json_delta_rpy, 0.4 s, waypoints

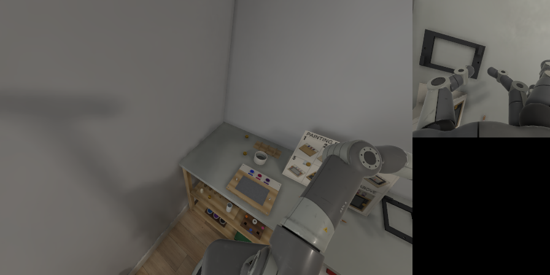R 311 -702 129, -13 -34 -93, -95 32 2, 29, tips 0 -28 176, 30 123 158, 0 24 178, -30 123 158. Base. Camera 23 166 808, 73 9 -68, 12 -99 0

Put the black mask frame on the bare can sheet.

{"arm": {"position": {"x": -10.3, "y": -46.8, "z": -29.6}, "rotation": {"roll": -2.1, "pitch": 0.5, "yaw": -12.3}, "thumb": {"thumb_x": 0.0, "thumb_y": 0.3, "thumb_z": 0.0}, "index": {"index_x": 0.0, "index_y": 2.0, "index_z": -1.8}, "middle": {"middle_x": 0.0, "middle_y": 1.3, "middle_z": 0.1}, "ring": {"ring_x": 0.0, "ring_y": 1.1, "ring_z": -1.0}}}
